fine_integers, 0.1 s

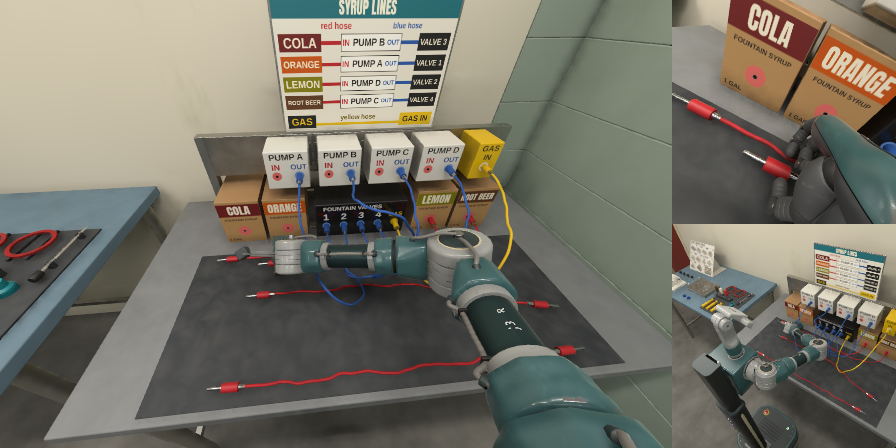R 624 117 5, 14 26 -96, 99 3 15, 16, tips 17 25 107, 17 69 108, 7 44 74, -10 40 66, -21 39 60. Base. Head -6 41. Camera 137 -10 569, 75 -8 -66, -10 -99 0
62425,11681,495,-20926,-21906,-4426,1599,1682,2516,10670,1701,6868,10773,665,4363,7431,-966,3981,6618,-2130,3893,5957,0,0,0,-1036,7155

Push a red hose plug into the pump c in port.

62420,11728,117,-20925,-21905,-4424,1639,1712,2431,10652,1689,6862,10775,666,4364,7441,-968,3982,6619,-2068,3904,5903,13,2,0,-1035,7167
